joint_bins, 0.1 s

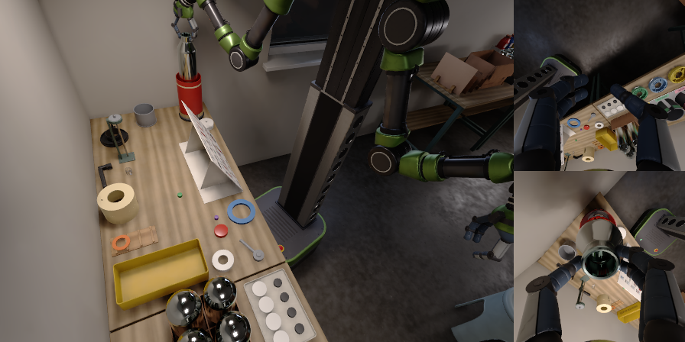R joints 79 19 113 17 -95 161, 204 -708 458, 0 0 -100, -60 80 0, 42, tips 0 -30 145, 12 30 147, -12 29 147. L joints 87 14 119 31 -104 144, 164 665 451, 0 0 -100, 82 57 0, 32, tips 0 25 145, 12 -24 146, -12 -24 146. Torso joints 799. Base. Camera 858 510 1041, -49 -46 -74, -76 64 11

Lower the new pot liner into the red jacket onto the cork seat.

128 123 122 128 138 125 56 128 128 128 128 128 128 128 128 128 128 128 128 128 128 128 65 128 128 128 128 128 128 128 128 128 128 128 128 128
